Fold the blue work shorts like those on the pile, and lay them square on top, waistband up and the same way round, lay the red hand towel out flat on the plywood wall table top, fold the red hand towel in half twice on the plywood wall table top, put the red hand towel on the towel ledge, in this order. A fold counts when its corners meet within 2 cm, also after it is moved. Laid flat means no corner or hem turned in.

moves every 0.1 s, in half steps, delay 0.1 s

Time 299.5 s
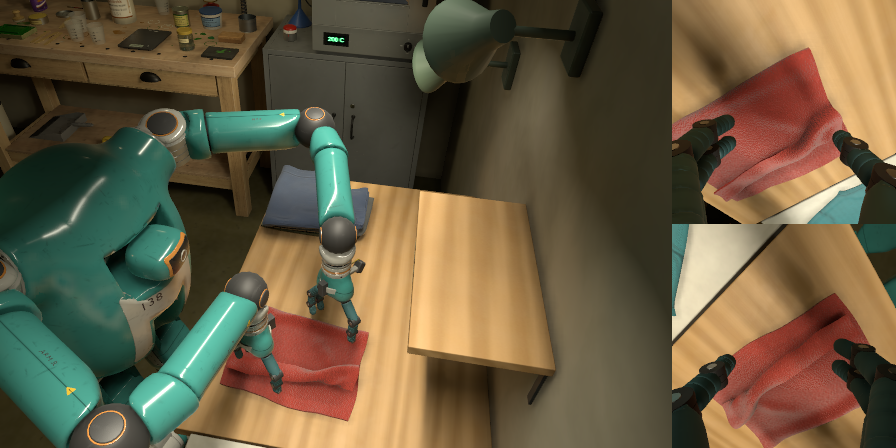C542 R462721384501600503430499571096t500443646i512556647m488556647e428657316 L497718413499600491569494428096t500557646i512444647m488444647e485645491

R515498487503472499500t500492499i500508499m500508499 L473502525503472504500t500508500i500492500m500492500
R515498487503474499500t500497500i500503500m500503500 L473502525501472503500t500503500i500497500m500498500
R514500489503474499500t500492500i500508500m500508500 L471500524501472503500t500508500i500492500m500493500
R515500492501474498500t500499500i500501500m500501500 L471500524503472504500t500503499i500497499m500497499
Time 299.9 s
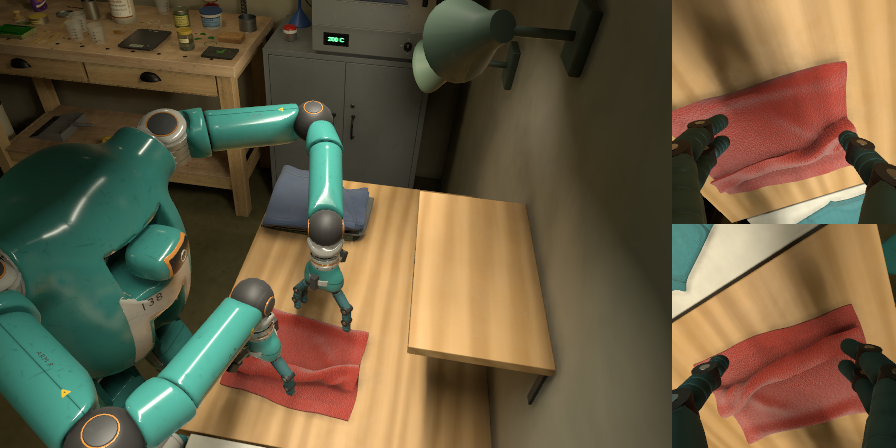C542 R465720381502600505416499555109t500436645i512563647m488563647e427656314 L491718419499600492583496445109t500564646i512438647m488438647e484645497

R517500492501474498500t500493500i500507500m500507500 L470502521503474504500t500507499i500492499m500492499
R517500492501476498500t500498500i500502500m500502500 L471504519501476503500t500503500i500497500m500497500
R515500492502480501500t500494501i500508500m500508500 L474502517501478503500t500507500i500492500m500492500
R513500495502482501500t500494500 L478502514501482503500t500505500
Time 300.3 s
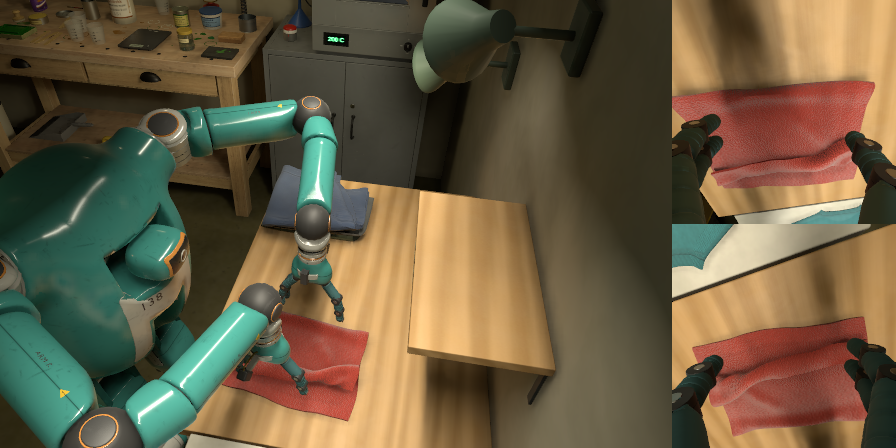C542 R469720380501600506407499536123t500430646i512570647m488570647e427656314 L484719424499600493593498464125t500571646i512429647m488430646e482644502

R510500498501486498500t500495500 L480502508502486501500
R507500499501490498500 L486502507502490501500
L492500503
R503500499500498500500 L497500501499498502500
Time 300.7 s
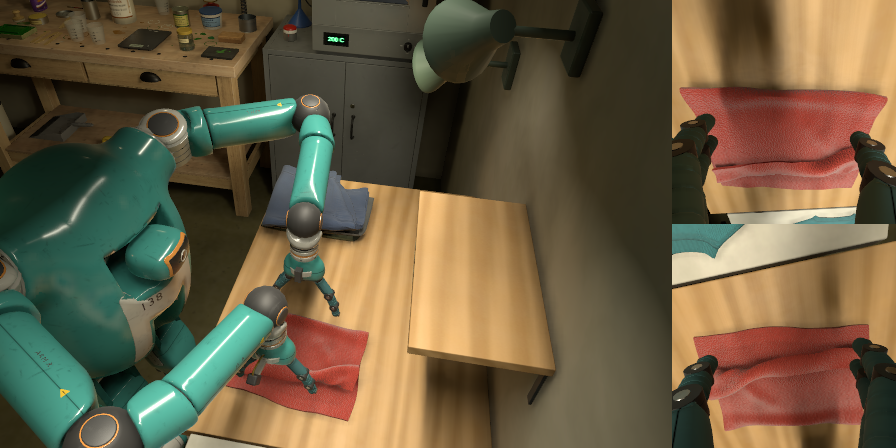C542 R471720379501600507404499529126t500425646i512574647m488574647e427656314 L481719425499600493596499471126t500575645i512425647m488426646e482644503

Le500492500
R500500500 L502500501500500500500
L500500500
hold
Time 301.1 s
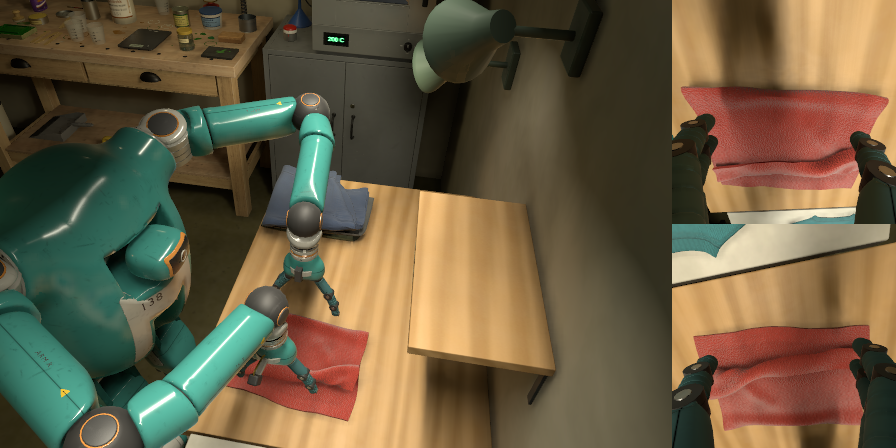C542 R471720379501600507404499528126t500425646i512574647m488574647e427656314 L481719426499600493596499472126t500575645i512425647m488426646e482643503

Lt500505498i500496498m500496498
Lt500514492i500486493m500486493
Lt500522485i500477486m500477486
Lt500522482i500477484m500477484
Li500484488m500484488
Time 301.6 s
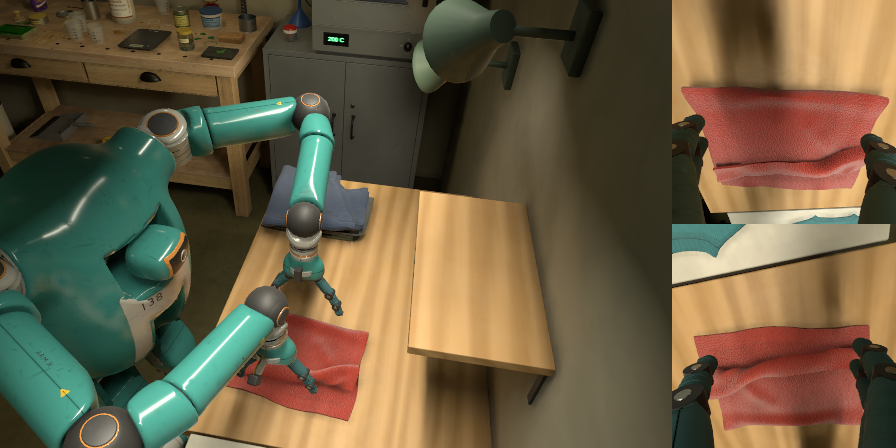C542 R471720379501600507404499528126t500425646i512574647m488574647e427656314 L481719425499600493596499472126t500587639i512414641m488414641e482643503

hold
hold
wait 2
Rt500496498i500505498m500505498
Rt500486492i500514493m500514493
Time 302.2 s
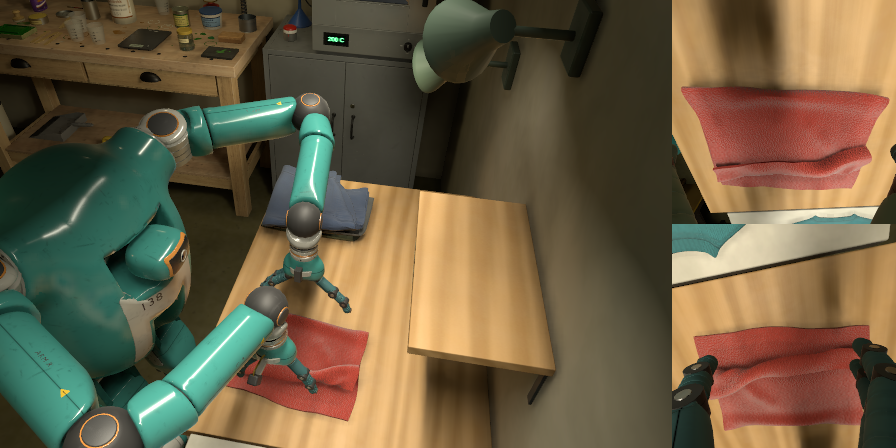C542 R471720379501600507404499528126t500425646i512574647m488574647e427656314 L481719425499600493596499472126t500601626i512398629m488398629e482643503

Rt500478485i500523486m500523486
Rt500477482i500523484m500523484
Ri500516488
Rt500493493
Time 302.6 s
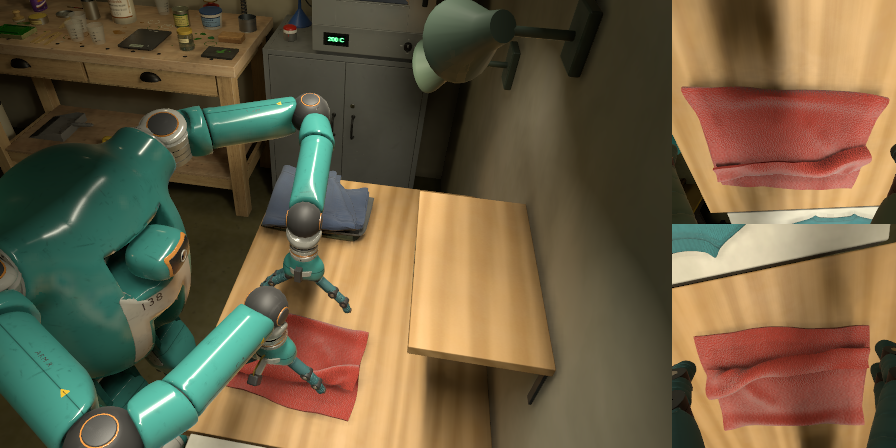C542 R471720379501600507404499528126t500405633i512594635m488594636e427656314 L481719425499600493596499472126t500601626i512398629m488398629e482643503

Rt500498497m500504497
hold
R500502500
R501510503 L500510496
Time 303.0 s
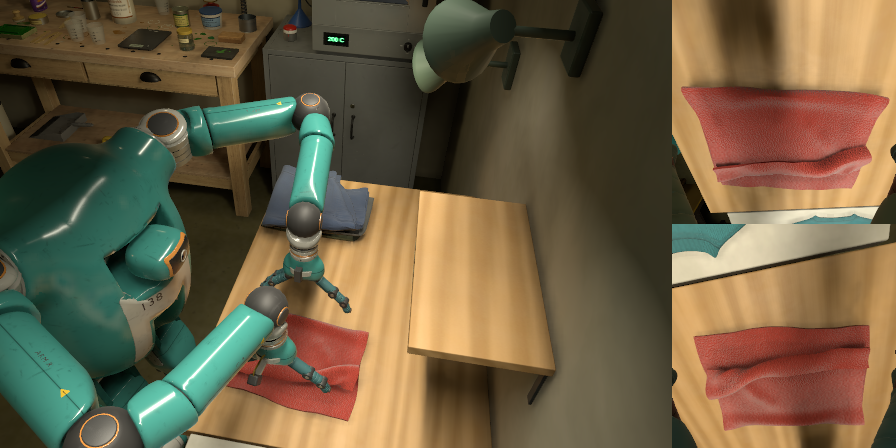C542 R471720379501600507404499528126t500399626i512602629m488603628e427656314 L481719425499600493596499472126t500601626i512398629m488398629e482643503

R502520505497496501500 L499520488503500499500
R504532506495494502500e511506514 L499530484504500500500
R504538506495494502500 L500534482504500500500
R504540506495494502500 L499538484504500500500
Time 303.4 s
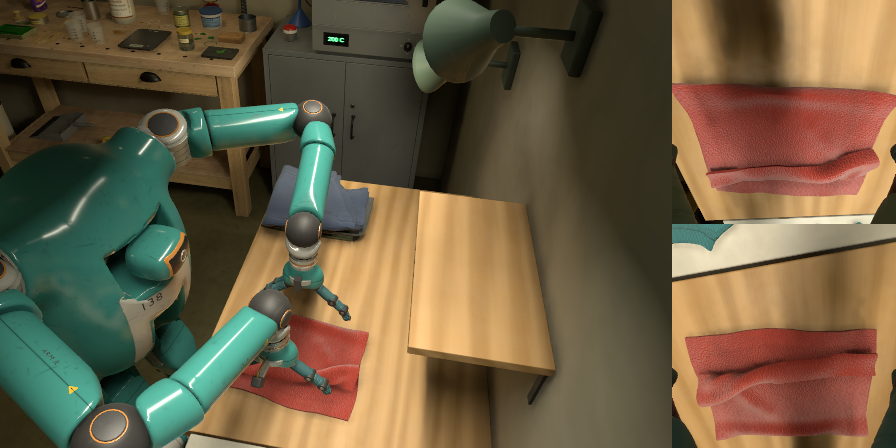C542 R471727380500600504403499525126t500399626i512602629m488603629e429658317 L481725422499600496596500472126t500601626i512398629m488398629e483647498

R504540506495494502500 L499538488504500500500
R502540505495492502500 L498540490504500500500
R502540505496492500500 L499540493504500500500
R501542503 L499540497504500500500
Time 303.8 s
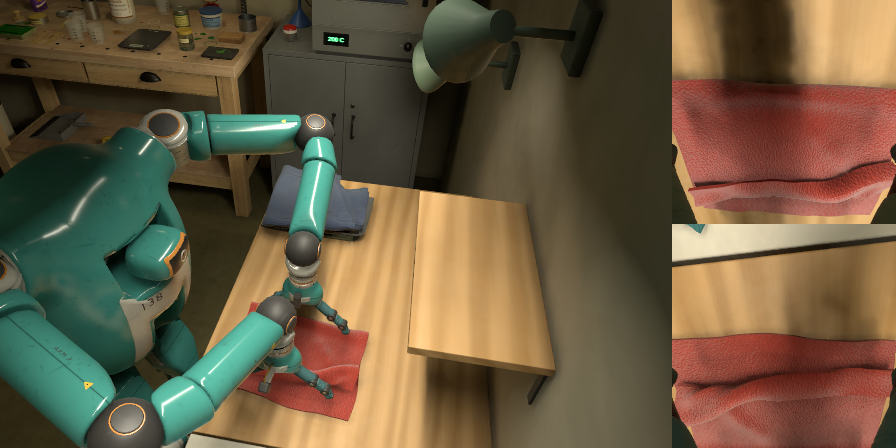C542 R472735381499600501402499520126t500399626i512602629m488603629e431661320 L481733420499600499596501472126t500601626i512398629m488398629e484651494

R502540501 L500538500
R500534500 L500532500
R499526502 L500524500
R500514500 L500514500
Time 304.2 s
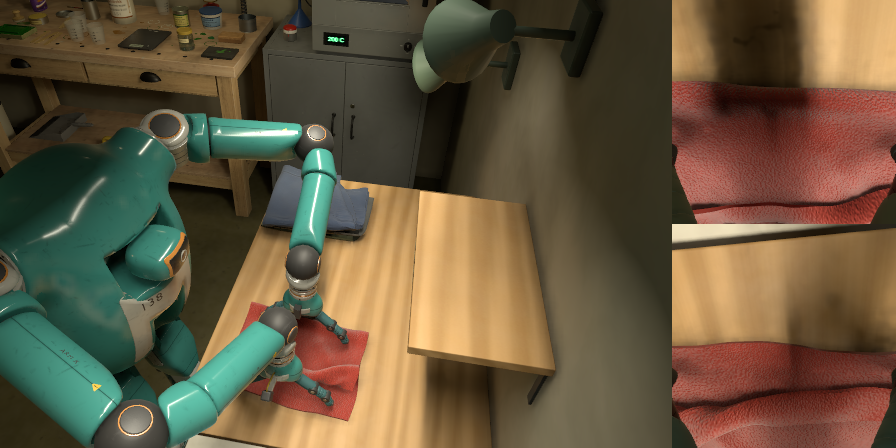C542 R472743382499600500402499519126t500399626i512602629m488603629e431667323 L481741420499600500596501472126t500601626i512398629m488398629e484657491

hold
hold
hold
R500502500 L500504500
R500506500 L500506500
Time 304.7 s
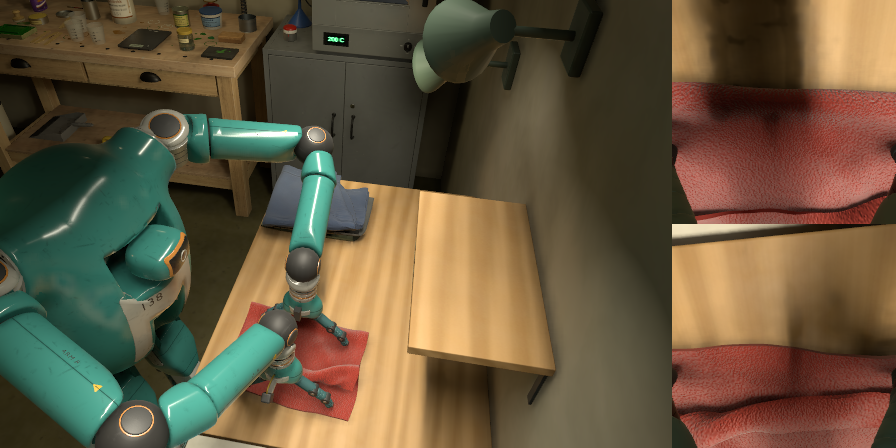C542 R472744382499600500402499519126t500399626i512602629m488603629e431667323 L481742420499600500596501472126t500601626i512398629m488398629e484657491

R500508500 L500508500
R500508500 L500508500
hold
hold
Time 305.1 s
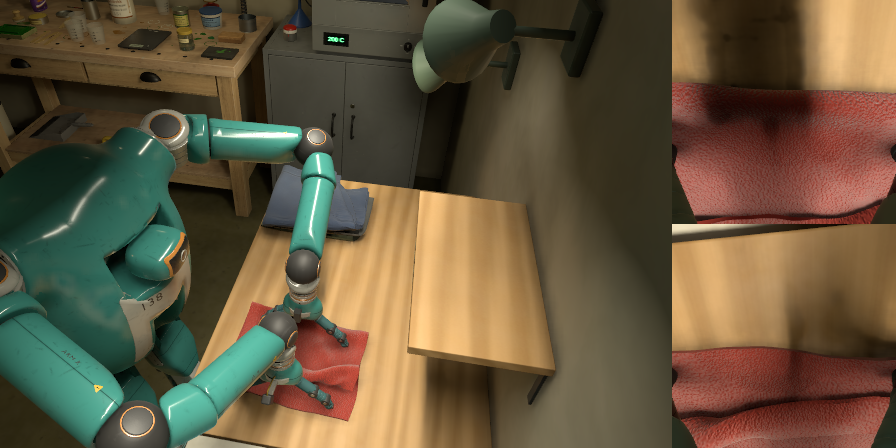C542 R472745382499600500402499519126t500399626i512602629m488603628e431668323 L481743420499600500596501472126t500602626i512398629m488398629e484658491

Rm500499500
hold
R500502500t500499499
R500506500m500499500 L500504500
R502508501 L500506500
R502508501 Lt500501499i500500499
Rt500499500
R500508500m500500499
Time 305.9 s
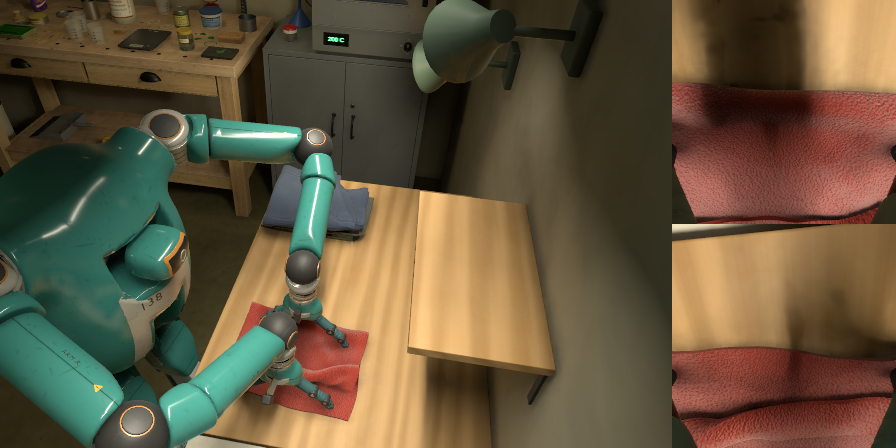C542 R472746382499600500402499519126t500397625i512602629m488601629e430668323 L480744420499600500596501472126t500602625i512399629m488398628e484658491

hold
Rm500501499
Li500498498
R503510499 L500506500
Rm500501499
R500510500t500501501m500501499 L500506500i500498498
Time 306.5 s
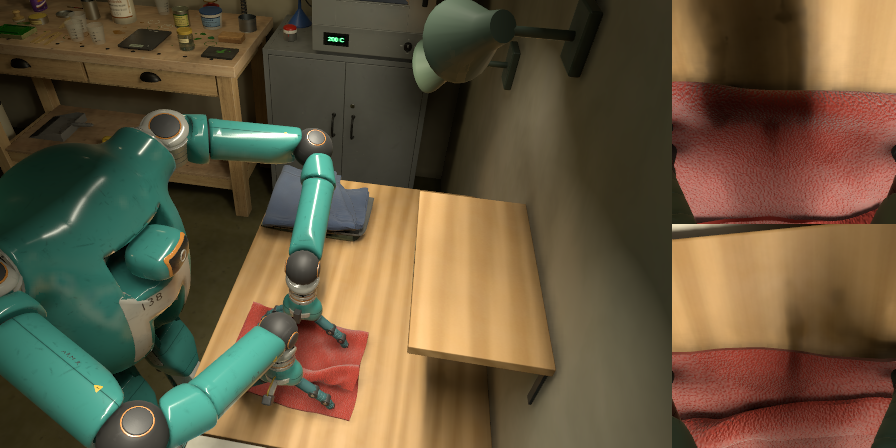C542 R472746382499600501402499519126t500397625i512602629m488603628e431668323 L480744420499600500596501472126t500602625i512399629m488398628e484659491

Rt500502501 Li500497498
hold
Lt500501499i500498498
hold
R497512501499500502500
R498514499m500499501 Li500500499
Li500500499
Rm500498501 Li500500499
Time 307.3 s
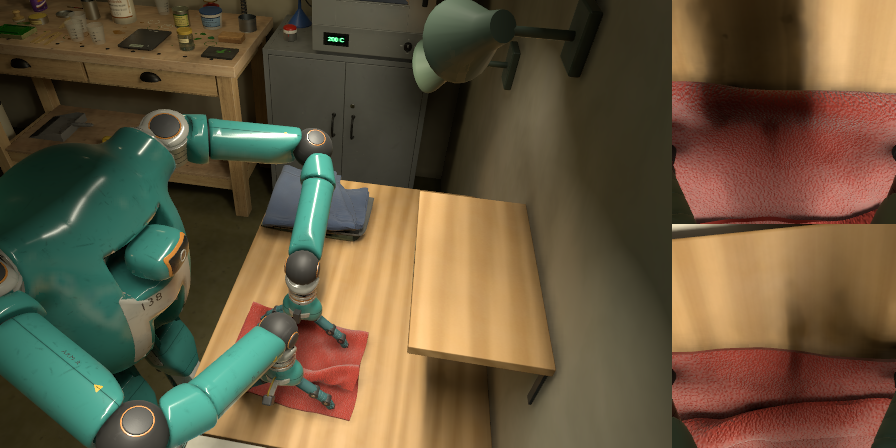C542 R472746382500600500402499519126t500398625i512602629m488604627e430668323 L480744420499600500596501472126t500602625i512399629m488397628e484659491

Rt500501501m500497502
Lt500501500i500498498
Rm500497502
Rt500502501m500497502 L502506501
L503506504i500497497
Rm500496502 L503506508500498500500t500499500
Rm500496503 L504506511t500498501
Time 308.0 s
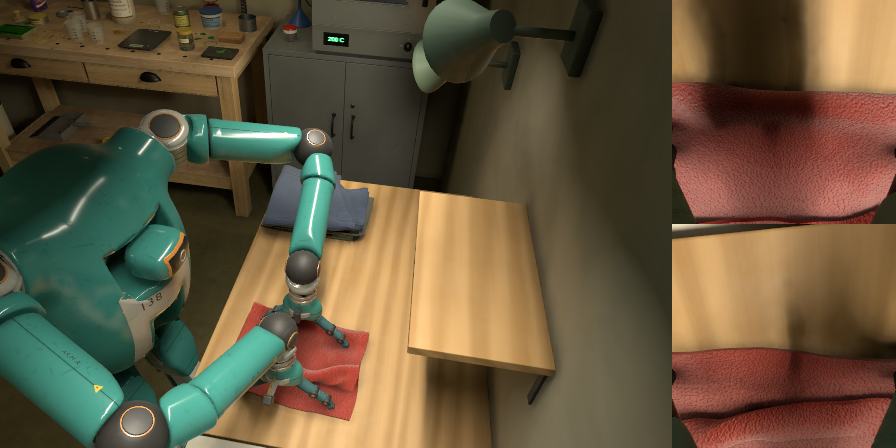C542 R472746382499600501402499519126t500398625i512602629m488603628e430668323 L480744420498600500596502472126t500604625i512399629m488398628e484659491

L505506513501498498500
R498514499 L504506515i500497497
Rt500501501 L503506517500498500500t500499501
Rm500496503 L505506518
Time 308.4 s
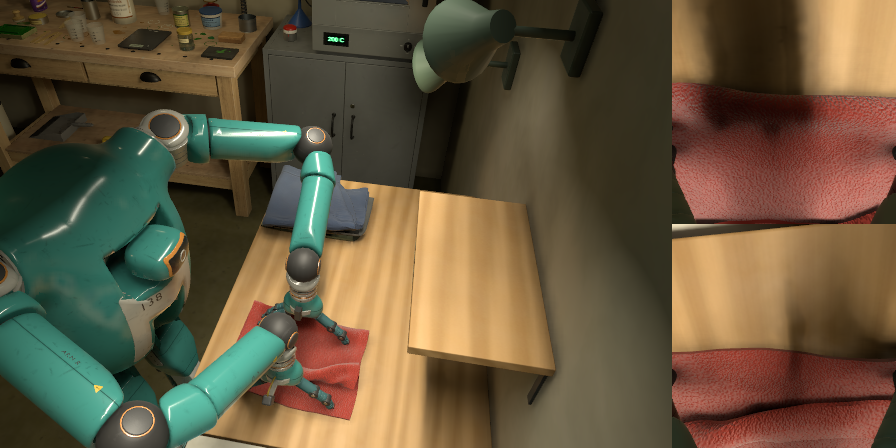C542 R472746382499600501402499519126t500398625i512602629m488603628e431668323 L481744422499600500596501473126t500602625i512398629m488397628e484658492

L505506518502498501500i500496497
L505506518503496499500t500498501
Rm500496503 L503506517
Rm500495503 L502506514
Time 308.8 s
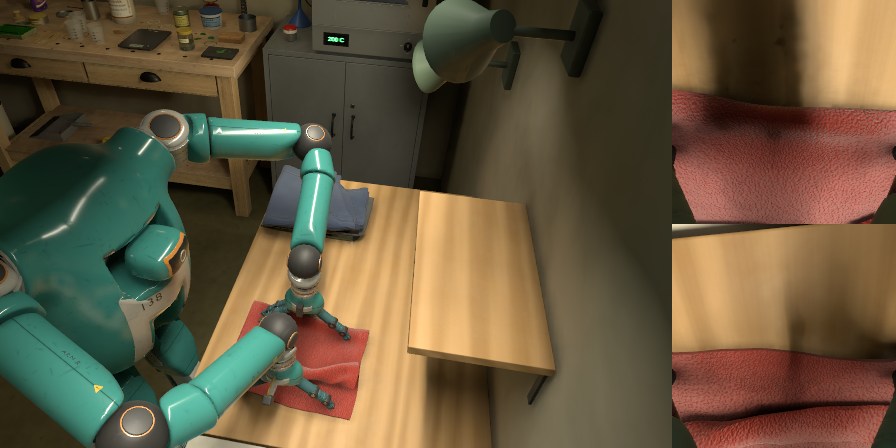C542 R472746382499600501402499519126t500398625i512602629m488603628e431668323 L481744425499600500597501475126t500602625i512394626m488397628e483658495

L503506512i500501501
Li500502502m500501501
Li500503502
Rt500502502 Li500503502
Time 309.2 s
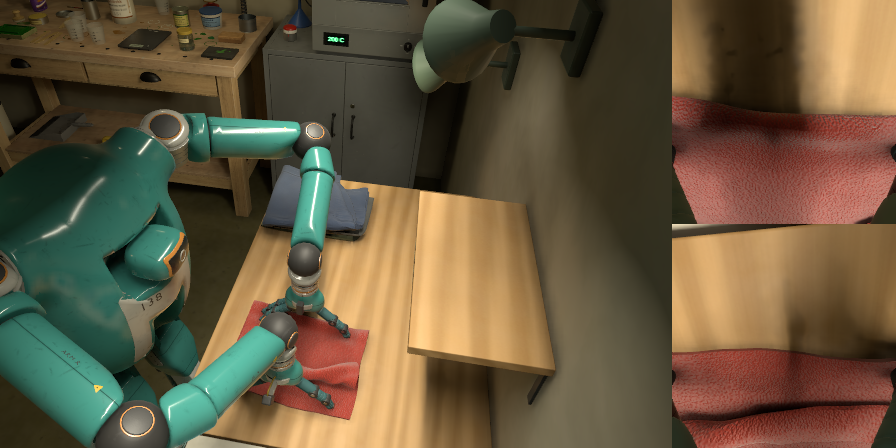C542 R472746382499600501402499519126t500398625i512602629m488602629e431668323 L482744426499600500597501475126t500601626i512395626m488397628e483658496

Li500503502
Rm500497502 Li500502501
Lt500500501
L502506505499496502500m500501501
Rt500503502 L503506508
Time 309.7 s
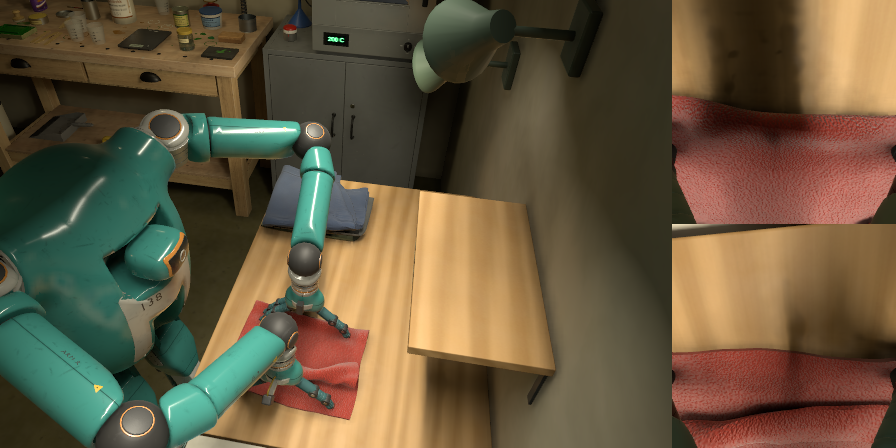C542 R472746382499600501402499519126t500397625i512602629m488602629e431668323 L481744426499600500597501476126t500602625i512399629m488398629e483658496

L505508509502496501500
L505508509502494501500t500499501
Rm500497502 L504506511502494501500i500499499m500501500e500494504
Rm500497502 L503508512502494501500t500498501
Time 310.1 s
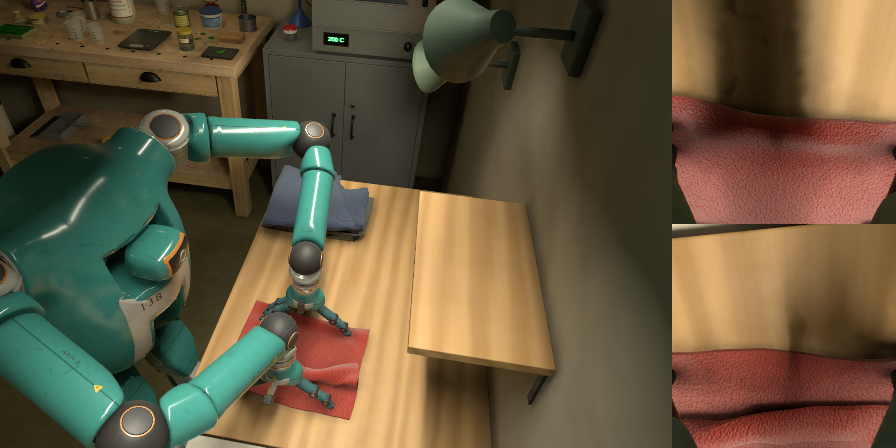C542 R472746382499600501402499519126t500398625i512602629m488602629e431668323 L482744427498600500598502478126t500603625i512399629m488398629e483658497

L504508511502494501500
L505506513502494501500i500498498
L505506513502494501500m500499499
L504508511501494503500m500498498
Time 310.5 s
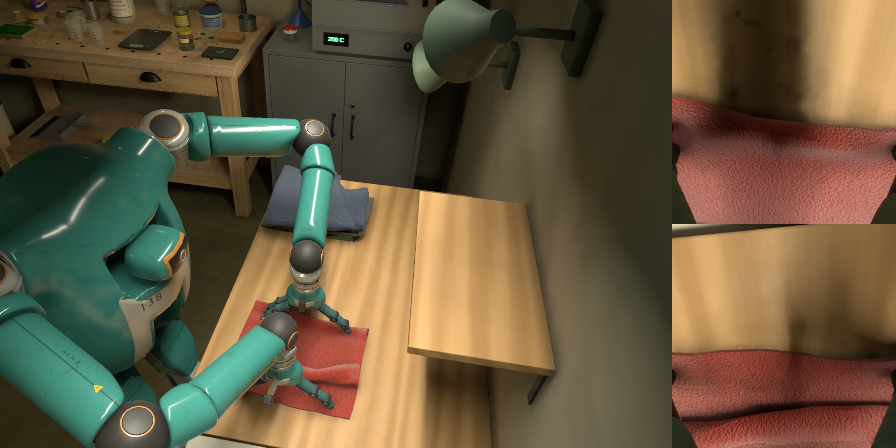C542 R472746382499600501402499519126t500398625i512602629m488602629e431668323 L482743428498600500598502481126t500602625i512399629m488400630e483657498

hold
L503508508i500497498m500497498
Li500497497
Lm500497498
Rt500502502
Li500498498
